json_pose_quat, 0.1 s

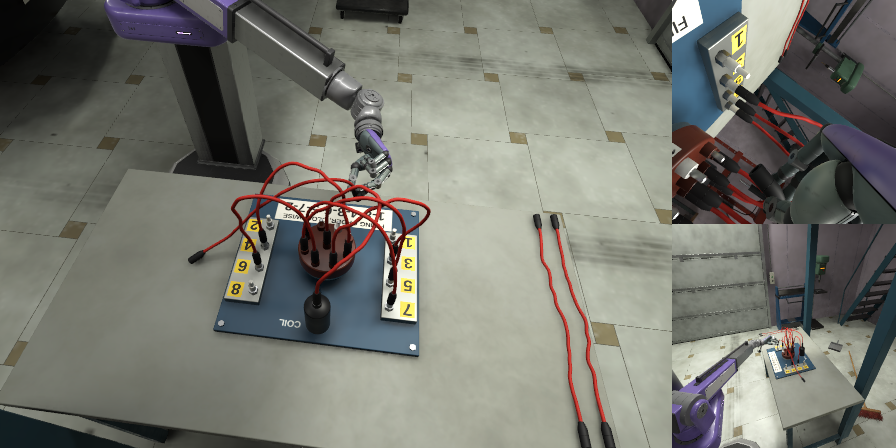R 597 636 177, 87 -49 -10, 49 87 0, 7, tips 18 36 122, 24 61 123, 5 55 123, -8 28 65, -16 31 56. Base. Camera 1147 644 823, -57 -5 -82, -12 99 2
{"arm": {"position": [0.597, 0.636, 0.177], "rotation": [0.649, 0.190, 0.716, -0.171], "gripper": 0.007, "thumb": [0.018, 0.036, 0.122], "index": [0.024, 0.061, 0.123], "middle": [0.005, 0.055, 0.123], "ring": [-0.008, 0.028, 0.065], "little": [-0.016, 0.031, 0.056]}, "base": [0.000, 0.000, 0.000]}

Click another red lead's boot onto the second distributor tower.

{"arm": {"position": [0.642, 0.636, 0.163], "rotation": [0.676, 0.174, 0.695, -0.172], "gripper": 0.000, "thumb": [0.020, 0.071, 0.104], "index": [0.021, 0.043, 0.117], "middle": [0.005, 0.039, 0.114], "ring": [-0.008, 0.029, 0.063], "little": [-0.016, 0.031, 0.057]}}
